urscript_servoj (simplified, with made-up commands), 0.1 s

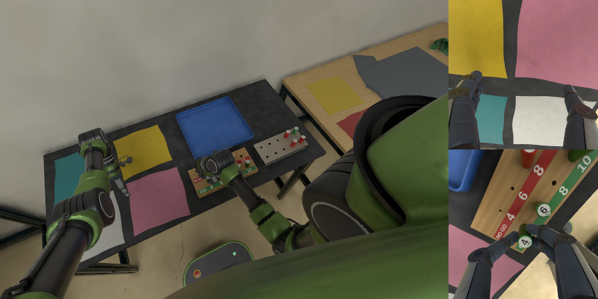R joints -12 -10 105 18 -59 148, 446 -119 85, 0 -2 -100, -79 -62 1, 12, tips 0 -15 145, 12 13 146, -12 15 146. L joints 0 39 37 0 -116 0, 600 221 85, 0 0 -100, -100 0 0, 126, tips 0 75 145, 12 -74 147, -12 -74 147. Torso joints 816. Base. Camera 95 -29 945, 45 -22 -86, -43 -90 0
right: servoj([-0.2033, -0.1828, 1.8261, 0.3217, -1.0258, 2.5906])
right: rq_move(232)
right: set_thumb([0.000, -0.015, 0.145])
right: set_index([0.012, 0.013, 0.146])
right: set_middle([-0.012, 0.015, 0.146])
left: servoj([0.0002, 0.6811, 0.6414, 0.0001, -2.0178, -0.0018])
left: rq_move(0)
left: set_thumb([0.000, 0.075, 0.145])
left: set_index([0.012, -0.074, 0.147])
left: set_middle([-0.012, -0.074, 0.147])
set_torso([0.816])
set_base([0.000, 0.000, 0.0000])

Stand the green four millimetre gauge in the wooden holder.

right: servoj([-0.2023, -0.1838, 1.8193, 0.3238, -1.0183, 2.5864])
right: rq_move(255)
right: set_thumb([0.000, -0.001, 0.139])
right: set_index([0.012, 0.000, 0.141])
right: set_middle([-0.012, 0.004, 0.141])
set_base([0.000, 0.000, -0.0001])
